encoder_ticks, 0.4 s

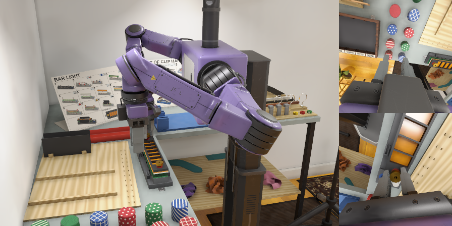R joints 110 37 51 139 -80 -71 172, 287 -115 922, 0 0 -100, 80 60 0, 26. L joints 146 101 58 124 -21 -152 97, 350 416 1134, 0 0 -100, 10 -99 0, 32. Torso joints 817. Base. Camera 378 1251 1540, -13 -93 -36, -99 14 -1
3303,2466,2625,3635,1139,1238,4008,26,3704,3192,2713,3460,1815,322,3150,32,817,0,0,2048

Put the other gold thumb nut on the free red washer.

3621,2136,2400,3640,1232,1710,4032,0,3703,3188,2717,3461,1820,322,3155,32,816,0,0,2048
